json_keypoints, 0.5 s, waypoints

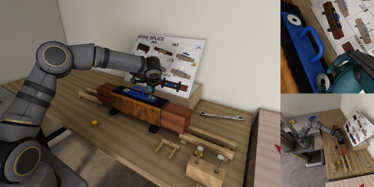R 597 -71 956, 0 0 -100, 91 42 0, 16, tips 14 19 91, 15 58 91, 5 37 54. Base. Camera 19 -413 1348, 72 50 -48, 57 -82 -2
{"arm": {"points": [597.0, -70.7, 1076.4, 580.6, -78.4, 956.5, 613.1, -63.2, 956.4], "thumb": [14.3, 19.1, 90.9], "index": [14.6, 58.2, 91.3], "middle": [5.4, 37.0, 54.3]}, "base": [0.0, 0.0, 0.000]}

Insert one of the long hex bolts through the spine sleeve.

{"arm": {"points": [553.8, -149.0, 1106.4, 532.8, -152.7, 986.5, 574.5, -145.5, 986.4], "thumb": [13.2, 15.1, 90.9], "index": [13.6, 63.2, 91.3], "middle": [5.4, 35.9, 60.9]}, "base": [0.1, -0.3, 0.000]}
